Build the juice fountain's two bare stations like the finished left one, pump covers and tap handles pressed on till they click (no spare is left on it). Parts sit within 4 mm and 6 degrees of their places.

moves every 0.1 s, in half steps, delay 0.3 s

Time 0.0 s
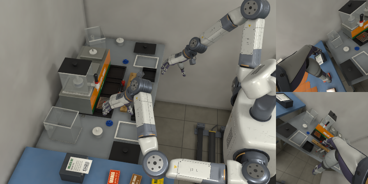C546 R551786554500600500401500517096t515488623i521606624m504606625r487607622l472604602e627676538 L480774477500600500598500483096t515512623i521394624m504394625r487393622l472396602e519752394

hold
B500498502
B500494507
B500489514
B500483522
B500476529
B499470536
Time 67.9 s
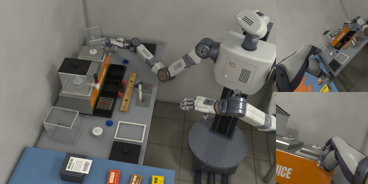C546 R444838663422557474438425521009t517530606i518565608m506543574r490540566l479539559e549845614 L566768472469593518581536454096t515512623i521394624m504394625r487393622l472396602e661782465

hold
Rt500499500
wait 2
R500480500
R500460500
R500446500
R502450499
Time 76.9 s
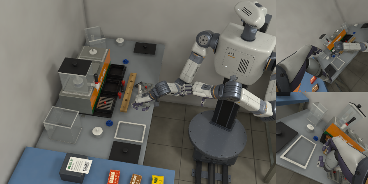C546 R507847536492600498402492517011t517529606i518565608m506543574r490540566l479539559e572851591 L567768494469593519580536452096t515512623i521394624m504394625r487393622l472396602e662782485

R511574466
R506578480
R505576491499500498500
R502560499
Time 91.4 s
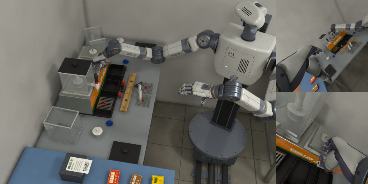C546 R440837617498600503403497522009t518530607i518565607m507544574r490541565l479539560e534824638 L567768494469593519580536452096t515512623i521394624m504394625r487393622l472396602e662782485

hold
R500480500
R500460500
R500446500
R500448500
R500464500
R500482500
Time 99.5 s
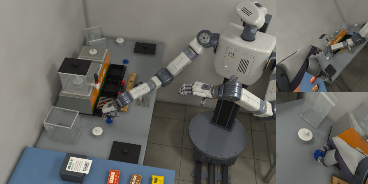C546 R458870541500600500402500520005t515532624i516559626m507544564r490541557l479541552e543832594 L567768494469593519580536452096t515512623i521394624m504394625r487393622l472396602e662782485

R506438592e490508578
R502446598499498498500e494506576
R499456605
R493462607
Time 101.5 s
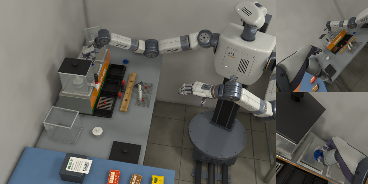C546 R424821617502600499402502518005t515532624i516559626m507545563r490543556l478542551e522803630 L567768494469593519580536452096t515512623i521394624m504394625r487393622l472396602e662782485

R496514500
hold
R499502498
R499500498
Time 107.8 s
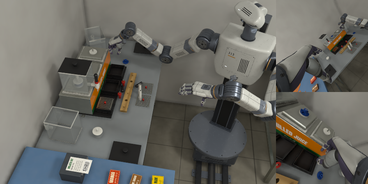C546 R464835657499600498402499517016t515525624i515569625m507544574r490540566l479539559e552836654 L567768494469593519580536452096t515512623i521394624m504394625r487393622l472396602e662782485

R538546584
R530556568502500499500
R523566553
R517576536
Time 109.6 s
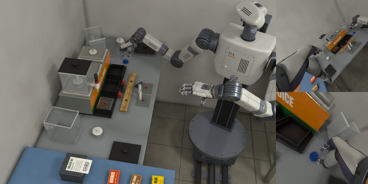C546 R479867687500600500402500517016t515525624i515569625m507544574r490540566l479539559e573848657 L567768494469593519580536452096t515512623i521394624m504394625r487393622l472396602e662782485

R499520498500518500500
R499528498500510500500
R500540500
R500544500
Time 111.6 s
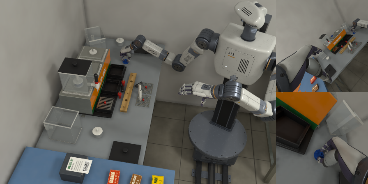C546 R479878687499600501406499533009t515530624i516564625m507544574r490540566l479539559e576852651 L567768494469593519580536452096t515512623i521394624m504394625r487393622l472396602e662782485

Rt500504500i501495500
Ri500499500
Rt500502499i500497499
Rt501506498i501493497m500500499r500500499l500500499
Rt501511497i502487496m500500497r500500497l500500497
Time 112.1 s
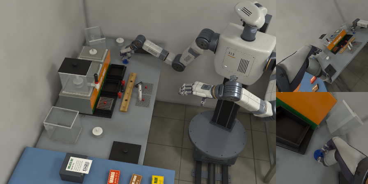C546 R479878687499600501406499533006t515531624i515561626m507544574r490540566l479539559e576852651 L567768494469593519580536452096t515512623i521394624m504394625r487393622l472396602e662782485

R500494500t501513496i502487496l501500497
R500478500m500500497r500500497
R500466500t501513496m500500497r500500497l501501497
R500464500m500500497
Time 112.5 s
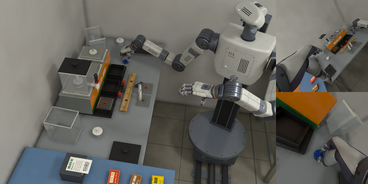C546 R479878687499600501406499533005t515532624i516560625m507544573r490540565l479539558e576852651 L567768494469593519580536452096t515512623i521394624m504394625r487393622l472396602e662782485

R500474500m500500497r500500497
Rm500500497r500500497l500500498
hold
Rm500500497r500501497l500500498
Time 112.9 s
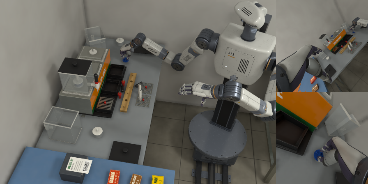C546 R479873687499600501406499533004t515533624i516560625m507544569r490540561l479540555e575851652 L567768494469593519580536452096t515512623i521394624m504394625r487393622l472396602e662782485

hold
R500496500
R500476500m500501498r499501499l500501499
R497452499
R489430492500502500500
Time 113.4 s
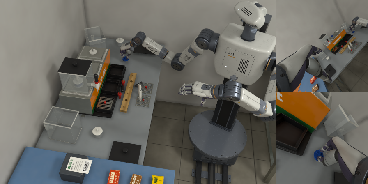C546 R479871687499600501406499533004t515533624i516560625m507544565r491541557l479540552e574851652 L567768494469593519580536452096t515512623i521394624m504394625r487393622l472396602e662782485

R481422483r500502499l500501499
R464418471500504500500
R451424461
R440424453500504500500
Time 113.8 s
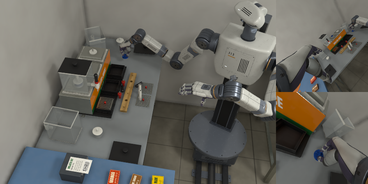C546 R478863686499600501406499533005t515533624i516560625m507545563r490542556l478541551e571849654 L567768494469593519580536452096t515512623i521394624m504394625r487393622l472396602e662782485

R436424449500506500500
R435422447500506500500
R435422447500506500500
R433422448498506501500
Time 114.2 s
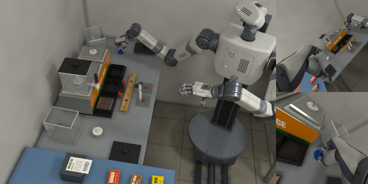C546 R469848679499600501406499535005t515533624i516560625m507545563r490543556l478542550e560843654 L567768494469593519580536452096t515512623i521394624m504394625r487393622l472396602e662782485

R433422448
R437426450498504501500
R442436457500504500500
R443452467500504500500e459432502
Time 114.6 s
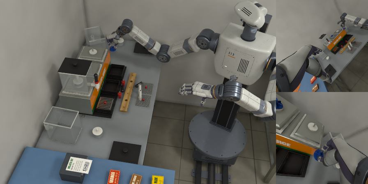C546 R456832669500600501408499539005t515533624i516560625m507545563r490543556l478542550e546831652 L567768494469593519580536452096t515512623i521394624m504394625r487393622l472396602e662782485

R441466477e465436501
R436486491499502503500
R429498500
R430508507
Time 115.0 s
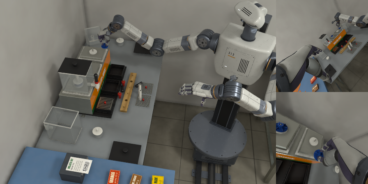C546 R444819660500600501409500542005t515533624i516560625m507545563r490543556l478542550e535817651 L567768494469593519580536452096t515512623i521394624m504394625r487393622l472396602e662782485

R438512509
R458518509
R477522507
R491520500
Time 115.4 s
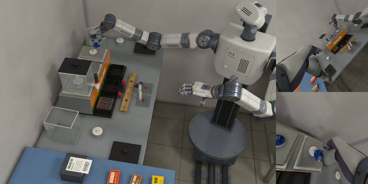C546 R431818659500600500410500543005t515533624i516560625m507545563r490543556l478542550e528804650 L567768494469593519580536452096t515512623i521394624m504394625r487393622l472396602e662782485

R497512499500500500500
R499506498
hold
hold
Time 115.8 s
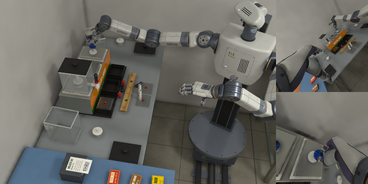C546 R425822661499600500410499543005t515533624i516560625m507545563r490543556l478542550e526799649 L567768494469593519580536452096t515512623i521394624m504394625r487393622l472396602e662782485

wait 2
R499502498
R498506496501500502500
R498508496
R498510496
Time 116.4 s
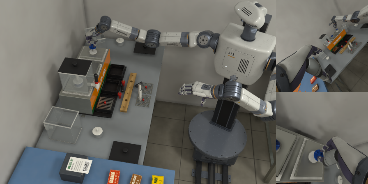C546 R425822660499600500410499543005t515533624i516560625m507545563r490543556l478542550e526800649 L567768494469593519580536452096t515512623i521394624m504394625r487393622l472396602e662782485

R499512498
R502518499
R500514500
R500506500
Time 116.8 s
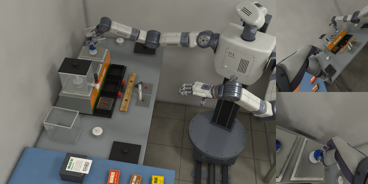C546 R425824660498600501410498543005t515533624i516560625m507545563r490543556l478542550e527801649 L567768494469593519580536452096t515512623i521394624m504394625r487393622l472396602e662782485

hold
hold
R500514500t502515495i502485495
R500520500t503520493i503481492
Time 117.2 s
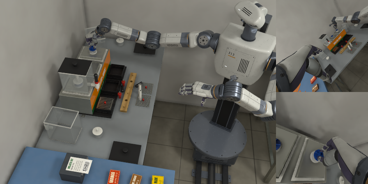C546 R425826660498600501410498543004t515533624i516560625m507545563r490543556l478542550e527802649 L567768494469593519580536452096t515512623i521394624m504394625r487393622l472396602e662782485

R500528500i503480492
R498536501t503520493i504479492
R497542499i504480492
R497548499t502520493
R497548499
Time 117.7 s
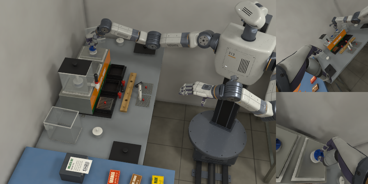C546 R425826660497600501410497543004t515534624i516560625m507545563r490543556l478542550e527803649 L568768494469593519580536452096t515512623i521394624m504394625r487393622l472396602e662782485

hold
hold
hold
R497536499
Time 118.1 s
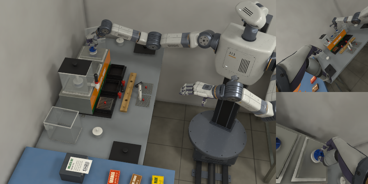C546 R425828660497600501410497543003t515534624i518559625m507545563r490543556l478542550e527804648 L568768494469593519580536452096t515512623i521394624m504394625r487393622l472396602e662782485

R497542499
R497548499
R496548500500500496500
R496544500
hold
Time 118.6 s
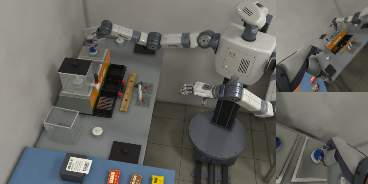C546 R425829660497600501410497543003t514534624i518559625m507545563r490543556l478542550e528804648 L568768494469593519580536452096t515512623i521394624m504394625r487393622l472396602e662782485

hold
hold
R496542497
R496546497
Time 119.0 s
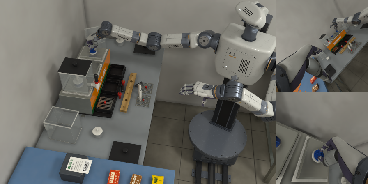C546 R425830660496600501410496543003t514533624i518559625m507545563r490543556l478542550e528805648 L568768494469593519580536452096t515512623i521394624m504394625r487393622l472396602e662782485

hold
hold
hold
hold
hold
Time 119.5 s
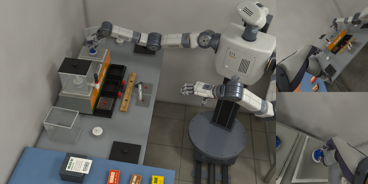C546 R425831660496600501410496543003t514534624i518559625m507545563r490543556l478542550e528805648 L569768494469593519580536452096t515512623i521394624m504394625r487393622l472396602e662782485

R497534499500500496500t502510497i500490497
R497522499501500497500t500499500i500499500
R499512498500500500500t500498500i500502500
R500500500t500496500i500504500
R500480500t500496500i500505500
R500460500
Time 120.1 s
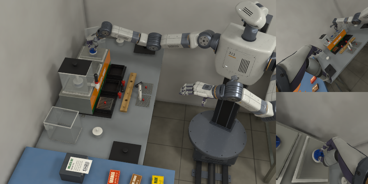C546 R425831660496600501410496543004t513533624i518559625m507545563r490543556l478542550e528806648 L568768494469593519580536452096t515512623i521394624m504394625r487393622l472396602e662782485

R500446500t501497500i500503500m500500501r500499501l500500501
R502448499i499502500m500499505r500498504l500498503
R501464502t502498501i498502500m499499506l501497504
R500482500m499500506r500498506l500499504
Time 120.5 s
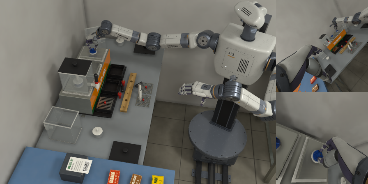C546 R425827660496600501410496543011t513529624i518564625m507545563r490543556l478542550e528805649 L567768495469593519580536452096t515512623i521394624m504394625r487393622l472396602e662782485

Ri498501500m499500506r500500504l501499503
Rm500499505r500500503
R500500500r500500502l500500502
Rm500500502r500500502l500500502
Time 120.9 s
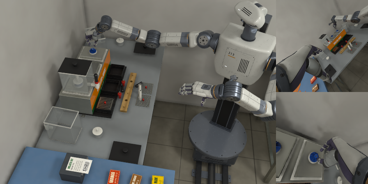C546 R425820660496600501410496543014t514526624i516566625m506544569r490541560l478539554e527801649 L567768494469593519580536452096t515512623i521394624m504394625r487393622l472396602e662782485

Rr500500502
Rr500500502l500500502
hold
Rl501500502
Rl501500501
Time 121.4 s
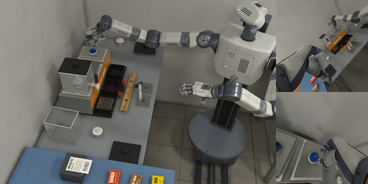C546 R425819660496600501410496543014t515526625i515567625m506543574r490541564l478539558e527800649 L567768494469593519580536452096t515512623i521394624m504394625r487393622l472396602e662782485

Rt500499500i500502501m500500501
Rt500491502i500512503m499501512
Rt500478502i503524502m499514535
Rt500468499i506531499m498537547
Rt500470496i506526496m500558538
Rt500481496i506516496m501546517
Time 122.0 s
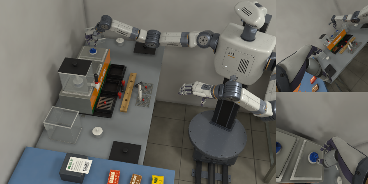C546 R425819660496600501410496543022t515521626i515575628m506543581r490541566l479539560e527800649 L567768494469593519580536452096t515512623i521394624m504394625r487393622l472396602e662782485

Rm502530503
hold
Rm501506500
Rm500502500
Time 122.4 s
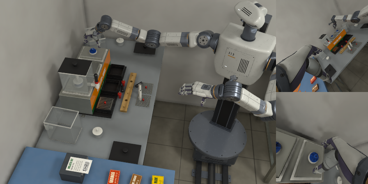C546 R425819660496600501410496543095t515489623i522602626m505598626r490541566l479539560e527800649 L567768494469593519580536452096t515512623i521394624m504394625r487393622l472396602e662782485

Rt500502501i500501500m500499500
R509506509503498501500t500518502i500491500m500488500
R522512523506496499500
R542522542510492498500t500514501i500491500m500489500
R557528559512488497500t500509499i500492499m500488500
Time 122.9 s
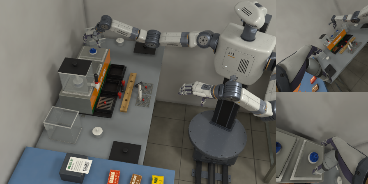C546 R425819660496600501410496543096t515488623i524602626m506606625r490541566l479539560e527800649 L567768494469593519580536452096t515512623i521394624m504394625r487393622l472396602e662782485

R567536572515486495500t500511500i500490500m500488500
R571536575516486497500t500512500i500490500m500488500
R572536577518486496500t500511500i500489500m500488500e556562533
R572536577517486494500t500509500i500489500m500488500e558554534
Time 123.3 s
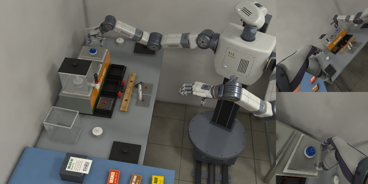C546 R432823667497600506408495538069t515506625i523590626m506591626r490541566l479539560e532810653 L567768494469593519580536452096t515512623i521394624m504394625r487393622l472396602e662782485

R566538579517484494500t500509500i500488500m500488500
R564540583517484494500t501501499i500498499m500498499
R555540584518484496500t501509498i500495499m500495498r500500499l500500498
R548542588518484496500t500502499m500498499r500499500l500499500
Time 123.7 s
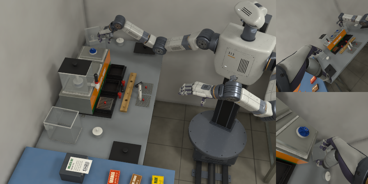C546 R446830683498598518404493528041t515520625i523577626m506576626r490541566l479539560e542822659 L567768494469593519580536452096t515512623i521394624m504394625r487393622l472396602e662782485

R541544591518484496500t501510498i500492499m500493499r500500499l500500499
R536544594518484496500t501514496i499491498m500492498r500500497l500500498
R528544597520484495500t500500501i500501500m500501500r500500501l500500501
R522544598520484495500t500505500i500498500m500498500r500500499l500500499
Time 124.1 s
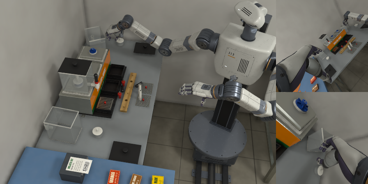C546 R458838700498596529402493516027t515527623i523570625m506569624r490541565l479539559e553829665 L567768494469593519580536452096t515512623i521394624m504394625r487393622l472396602e662782485

R517544601520484495500t499495502i500502501m500501501r500500502l500500502
R516544599520482495500t499494501i500501501m500501501r500500501
R514538586516484497500
R511532570514488498500
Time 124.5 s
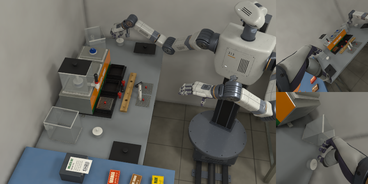C546 R464847720498591541400496504018t516533623i523566624m506566624r490540565l479539559e559830671 L567768494469593519580536452096t515512623i521394624m504394625r487393622l472396602e662782485

R508528549511492499500m500501501
R504530531
R502526514503498501500
R500518504
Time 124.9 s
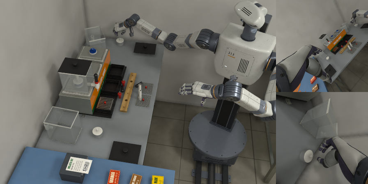C546 R467854738496586550400499494024t515528624i523566625m506566625r490540566l478539560e561826676 L567768495469593519580536452096t515512623i521394624m504394625r487393622l472396602e662782485

hold
R500504500
hold
hold
